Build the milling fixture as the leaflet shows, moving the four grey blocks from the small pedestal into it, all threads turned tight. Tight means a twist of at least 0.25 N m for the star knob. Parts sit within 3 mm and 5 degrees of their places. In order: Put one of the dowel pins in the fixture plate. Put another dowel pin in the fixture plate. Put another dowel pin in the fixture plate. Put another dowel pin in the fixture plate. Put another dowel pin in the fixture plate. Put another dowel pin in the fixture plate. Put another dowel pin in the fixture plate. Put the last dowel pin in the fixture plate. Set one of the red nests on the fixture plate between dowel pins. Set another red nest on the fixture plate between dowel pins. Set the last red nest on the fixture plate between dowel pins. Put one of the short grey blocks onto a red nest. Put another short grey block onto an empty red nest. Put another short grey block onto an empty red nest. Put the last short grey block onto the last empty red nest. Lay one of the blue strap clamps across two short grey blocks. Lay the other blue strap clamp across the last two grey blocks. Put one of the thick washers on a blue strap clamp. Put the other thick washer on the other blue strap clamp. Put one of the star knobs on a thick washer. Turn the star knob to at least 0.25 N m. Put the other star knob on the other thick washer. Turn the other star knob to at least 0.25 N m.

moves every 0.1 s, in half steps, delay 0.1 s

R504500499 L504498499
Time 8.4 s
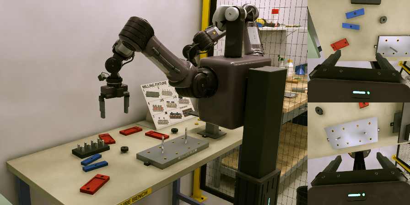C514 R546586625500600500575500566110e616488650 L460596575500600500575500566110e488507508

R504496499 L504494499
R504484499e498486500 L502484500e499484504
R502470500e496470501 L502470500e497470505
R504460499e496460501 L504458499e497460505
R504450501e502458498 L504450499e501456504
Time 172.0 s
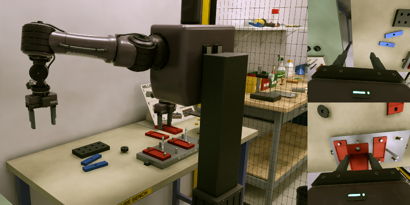C514 R516630621500600500568500573059e577532653 L393600547501600500574500567072e419512481

R504558499
R504556501
R503542504
R502526502
R502516500
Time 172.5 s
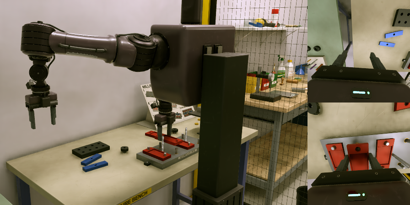C514 R517642622500600500568500573059e576538652 L393600547501600500574500567072e419512481

hold
R504500497
hold
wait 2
R502500498
R503504493
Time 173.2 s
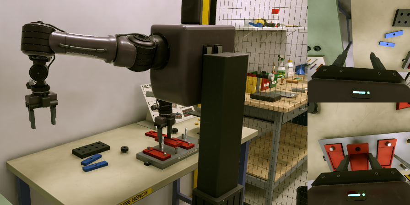C514 R517643621500600500568500573059e575539652 L393600547501600500574500567072e419512481

R504506491
R503506493
R502508498e490500500
R502510500e492502499
R502508500e494504499
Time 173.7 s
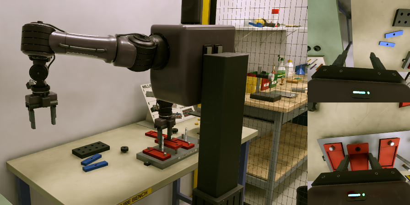C514 R517646620500600500568500573059e574540651 L393600547501600500574500567072e419512481

R504508499e496504499
R504508499e496504499
R504510499e494504499
R502510500
R502508498
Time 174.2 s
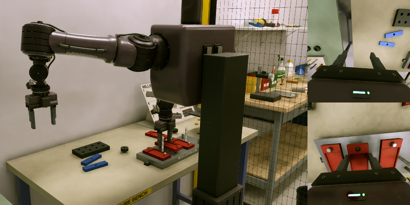C514 R517649620500600500568500573059e573541651 L393600547501600500574500567072e419512481

R502508498
R502510500
R504510501
R504508499
R502508500
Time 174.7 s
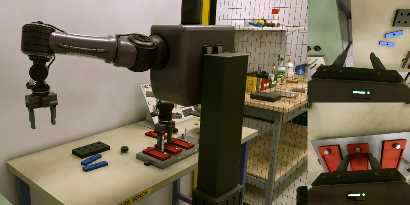C514 R517652620500600500568500573059e573543651 L393600547501600500574500567072e419512481

R502506500
hold
hold
R502498500
hold
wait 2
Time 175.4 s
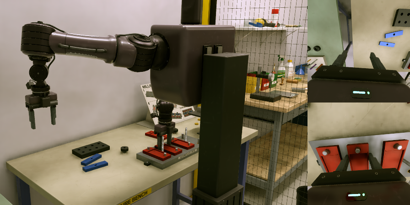C514 R517652620500600500568500573059e572543651 L393600547501600500574500567072e419512481

R504500499500500500513
hold
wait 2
R502498500
hold
R502494500
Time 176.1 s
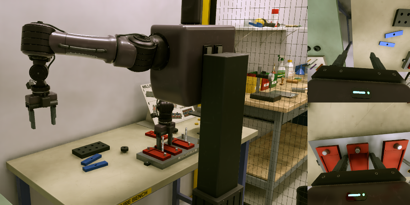C514 R517652620500600500568500573072e572543651 L393600547501600500574500567072e419512481

R502480500
R499464508
R498456531500498502500
R490460557500496502500
R487474582500496500500
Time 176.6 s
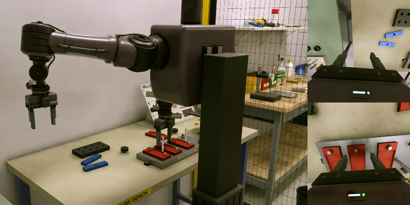C514 R515644627499600500567500574072e576538652 L393600547501600500574500567072e419512481

R483490597500496500500e493480503
R482502601500496500500
R480508601500496500500
R480512601500496500500
R480512601500496500500
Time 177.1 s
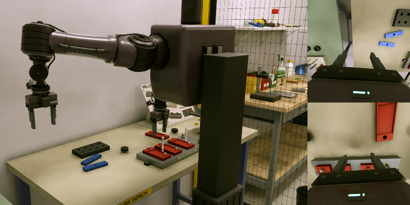C514 R510645654500600500564501577072e573535652 L393600547501600500574500567072e419512481

R482514601502496500500
R483516597502496500500e444506494
R486520588500496500500
R486518576500496502500
R492520556
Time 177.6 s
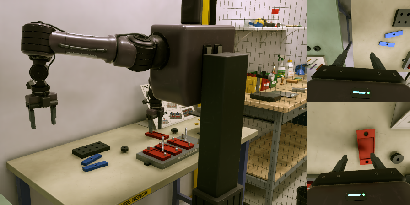C514 R504650681500600499561501579072e560538651 L393600547501600500574500567072e419512481

R493514540
R497510525502498500500
R501506514
hold
hold
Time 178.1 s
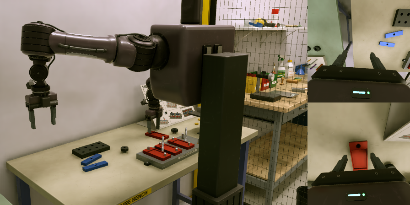C514 R503653687500600500560500580072e553541648 L393600547501600500574500567072e419512480

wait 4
R504498497
hold
hold
R504510499500502500500
R504520499
R504524497
